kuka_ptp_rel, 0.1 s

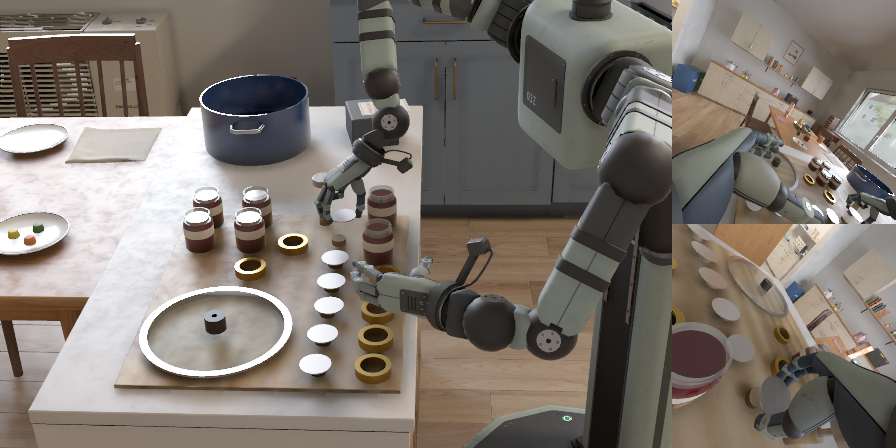R joints 117 38 18 131 12 50 -34, 426 -217 868, 6 0 -100, 100 6 6, 47, tips 13 8 105, 20 67 105, 5 68 105, -8 34 53. L joints 114 56 2 86 -71 -33 11, 483 267 1052, -17 -98 -14, -99 17 -1, 81, tips 13 10 103, 18 -89 104, 3 -89 105, -11 -90 102. Torso joints 773. Base. Camera 847 1395 1792, -21 -84 -49, -96 27 -5

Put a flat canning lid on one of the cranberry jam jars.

R: PTP_REL {A1 6.02, A2 5.34, A3 -6.14, A4 1.79, A5 -4.75, A6 -7.04, A7 -13.62}
R: GRIP(43.8)
L: PTP_REL {A1 -0.27, A2 -0.01, A3 0.16, A4 -0.12, A5 -0.04, A6 0.02, A7 -0.03}
SET_torso({t1 0.9})
